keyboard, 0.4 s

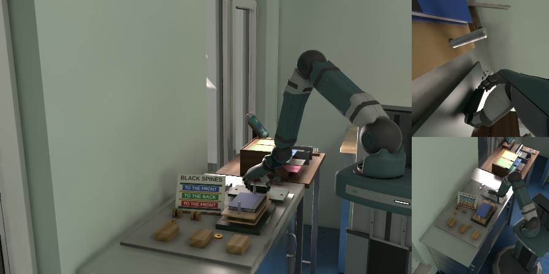R 208 609 1711, 19 85 49, -93 0 37, 64, tips 15 8 124, 21 87 125, 4 87 125. Base. Camera 667, 0 22 97, 100 2 0

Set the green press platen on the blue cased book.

> r26 x15 thumb -1 1 0 index 0 -1 -1 middle 0 -1 0
